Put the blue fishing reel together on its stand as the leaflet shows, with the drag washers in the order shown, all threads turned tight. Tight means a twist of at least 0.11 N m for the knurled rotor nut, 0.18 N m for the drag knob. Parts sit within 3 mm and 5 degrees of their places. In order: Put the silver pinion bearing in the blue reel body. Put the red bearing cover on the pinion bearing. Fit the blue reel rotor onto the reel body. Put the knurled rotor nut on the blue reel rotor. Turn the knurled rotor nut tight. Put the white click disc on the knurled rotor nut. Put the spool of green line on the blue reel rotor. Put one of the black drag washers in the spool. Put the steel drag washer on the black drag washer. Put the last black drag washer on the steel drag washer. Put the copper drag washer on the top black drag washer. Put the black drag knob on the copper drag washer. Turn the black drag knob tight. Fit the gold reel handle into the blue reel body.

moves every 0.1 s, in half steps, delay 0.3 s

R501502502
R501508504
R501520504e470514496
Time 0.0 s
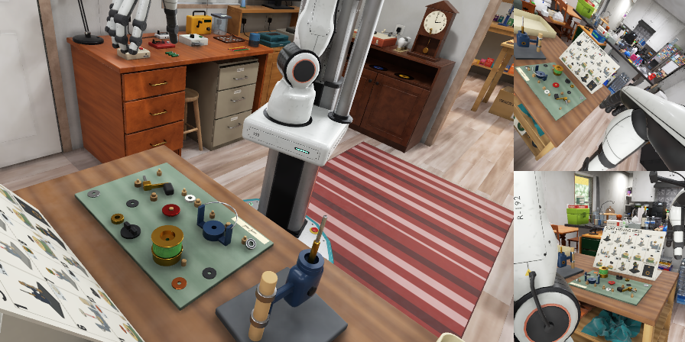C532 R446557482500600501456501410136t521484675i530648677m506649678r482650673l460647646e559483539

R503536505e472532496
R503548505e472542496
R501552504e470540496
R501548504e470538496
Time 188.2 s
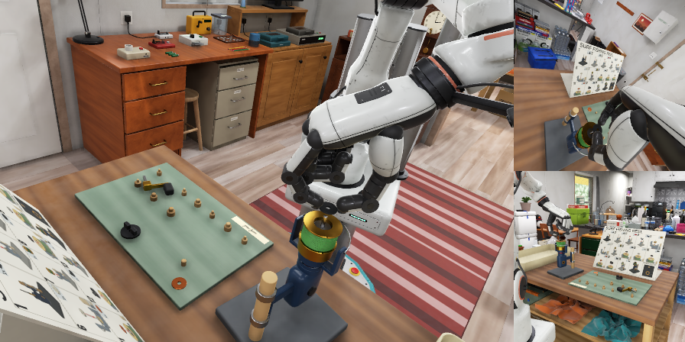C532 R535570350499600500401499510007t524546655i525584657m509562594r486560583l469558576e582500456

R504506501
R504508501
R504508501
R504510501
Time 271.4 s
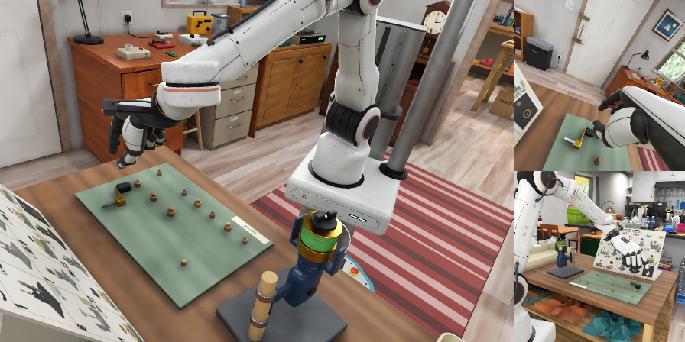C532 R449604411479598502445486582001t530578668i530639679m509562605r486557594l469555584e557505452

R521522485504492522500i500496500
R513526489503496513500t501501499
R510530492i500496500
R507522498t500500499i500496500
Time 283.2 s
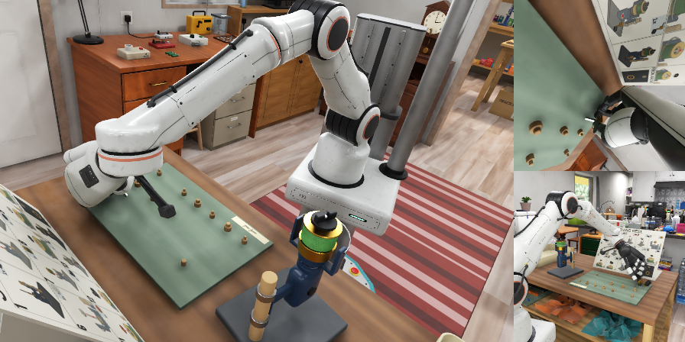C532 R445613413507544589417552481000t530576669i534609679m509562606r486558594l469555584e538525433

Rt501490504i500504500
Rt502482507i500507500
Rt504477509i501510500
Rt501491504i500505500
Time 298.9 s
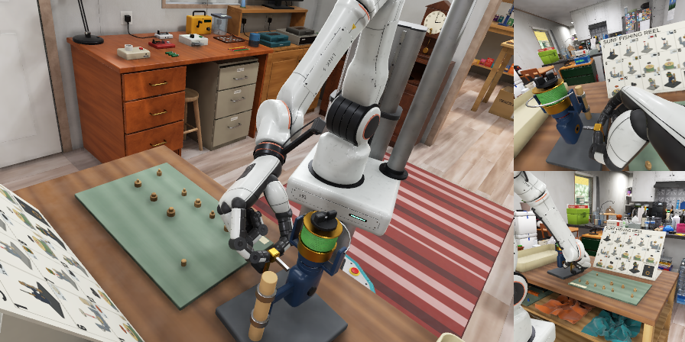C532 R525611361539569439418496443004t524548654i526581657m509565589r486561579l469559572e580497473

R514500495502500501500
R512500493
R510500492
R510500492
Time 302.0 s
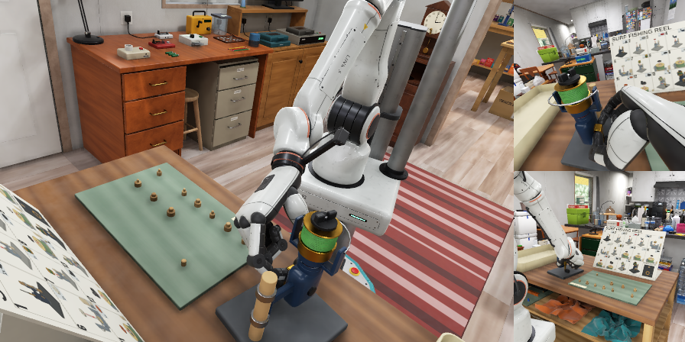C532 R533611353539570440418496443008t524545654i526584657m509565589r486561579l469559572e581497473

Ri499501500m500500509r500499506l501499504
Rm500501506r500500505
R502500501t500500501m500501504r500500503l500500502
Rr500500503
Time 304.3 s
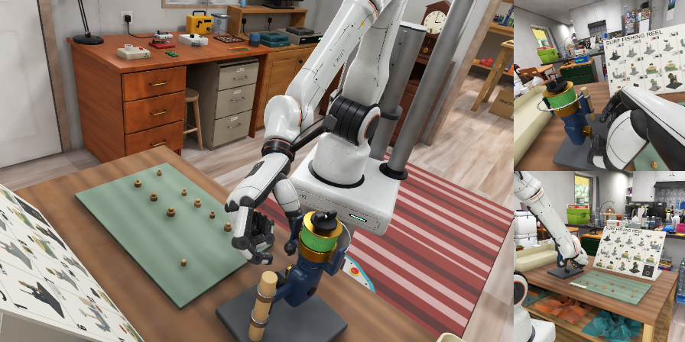C532 R528608359539570440418497443015t524541654i524593656m509562605r486557594l469555585e583497476

R487452546
R491436556t497497504i499504505
R496430559500500500500t499500501
R501434556
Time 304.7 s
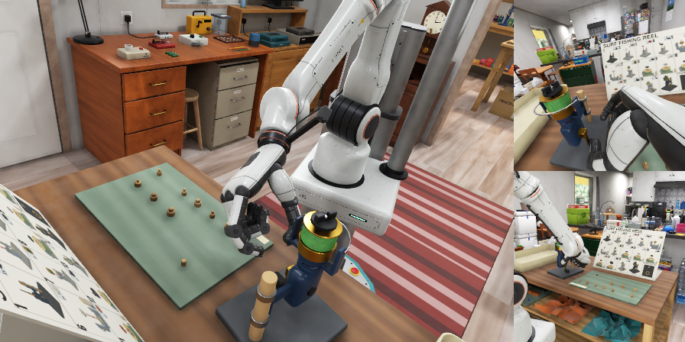C532 R525604364538570439418496444031t522530660i522603662m509562605r486557594l469555585e586497479

R504444547t501499501
R503456536t502499500
R502472521t501499500
R504488509
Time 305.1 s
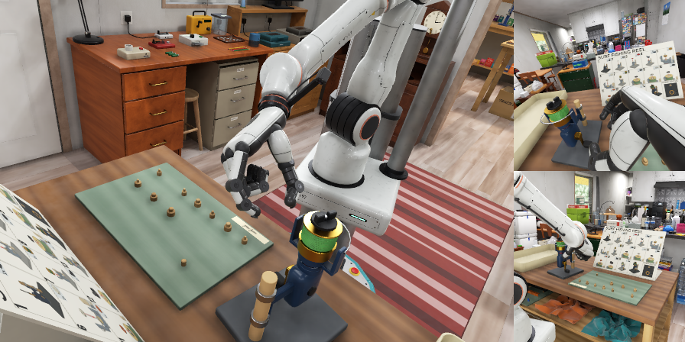C532 R523591376537569439417496445036t520527665i521608667m509562605r486557594l469555585e601499489

hold
hold
hold
hold
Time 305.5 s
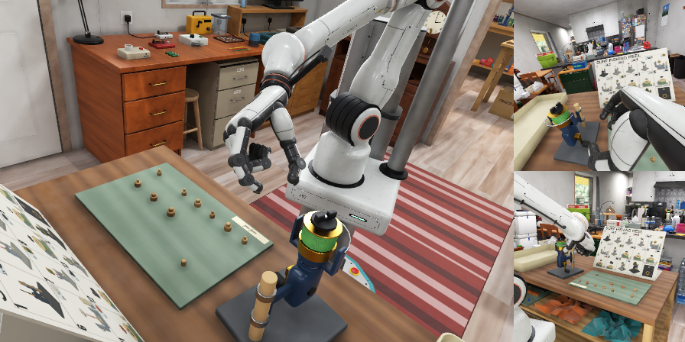C532 R523584381538570439417496444037t521526665i521608667m509562605r486557594l469555585e608501492

hold
hold
hold
hold
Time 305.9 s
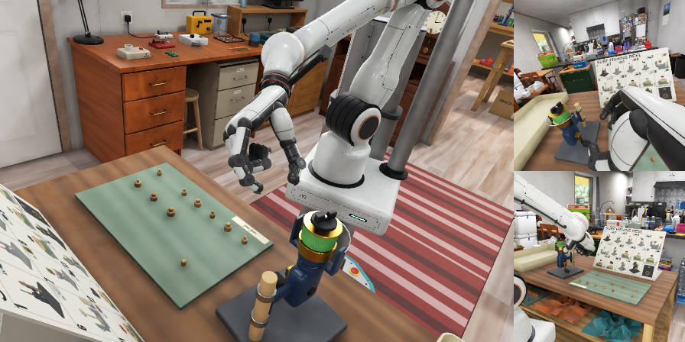C532 R523584381538570439417496444037t521526665i521608667m509562605r486557594l469555585e607501491

hold
hold
hold
hold
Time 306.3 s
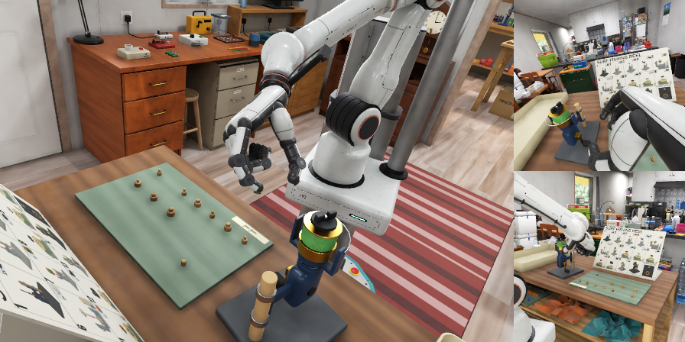C532 R523584381538570439417496444037t521526665i521608667m509562605r486557594l469555585e607501491

hold
hold
hold
hold
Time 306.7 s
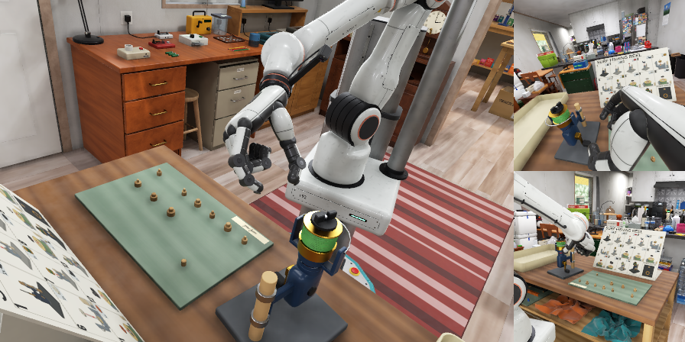C532 R523584381538570439417496444037t521526665i521608667m509562605r486557594l469555585e607501491

done
